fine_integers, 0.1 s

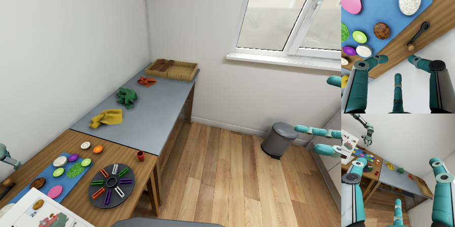R 361 -289 463, 44 90 -7, 90 -43 10, 142, tips 0 -82 147, 71 41 147, -71 41 147. L 370 673 149, 16 22 -96, -89 45 -4, 52, tips 0 34 147, 29 -17 147, -30 -17 147. Base. Camera 109 7 669, 77 6 -63, 7 -100 0
36113,-28915,46264,-15715,-10877,-15541,14210,0,-8184,14667,7070,4081,14674,-7073,4081,14673,37003,67292,14857,-15169,24567,1498,5159,0,3361,14651,2891,-1719,14682,-2954,-1713,14655,0,0,0

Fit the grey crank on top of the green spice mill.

36122,-28933,46258,-15708,-10873,-15550,14210,0,-8180,14669,7068,4079,14675,-7068,4079,14675,35267,72513,11482,-16189,24532,1413,5150,0,3310,14589,2912,-1720,14681,-2940,-1714,14661,-2,-3,0
